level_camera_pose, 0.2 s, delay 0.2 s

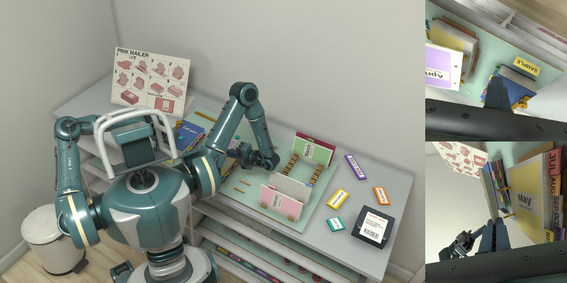R 67 1105 1092, -80 29 52, 25 96 -16, 3. L -159 1087 1109, 32 91 27, -90 20 38, 0. Base. Camera 1233, 0 69 72, 100 -1 0
R517776523420529552525596484003 L460772527532591527410520538000 B500500500

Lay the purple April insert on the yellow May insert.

R517779523420531552526595483000
